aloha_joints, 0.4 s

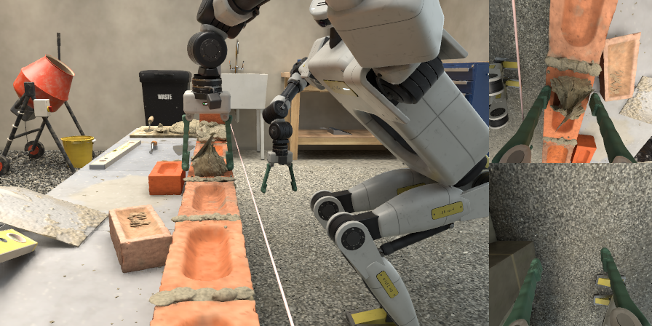R joints 68 94 -66 136 -52 -28 -157, 320 -483 396, 0 0 -100, -98 -17 0, 124. L joints -4 143 57 115 -65 25 76, 608 252 675, 0 -9 -100, 100 0 0, 84. Torso joints 47. Camera 592 1157 878, -7 -97 -22, -100 7 1
[-0.067, 2.496, 0.995, 2.015, -1.129, 0.439, 1.323, 0.67, 1.188, 1.635, -1.159, 2.368, -0.909, -0.485, -2.738, 1.00, 0.047]

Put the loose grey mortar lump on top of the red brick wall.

[-0.077, 2.514, 1.002, 2.017, -1.119, 0.433, 1.346, 0.67, 1.187, 1.635, -1.160, 2.367, -0.907, -0.484, -2.739, 1.00, 0.047]
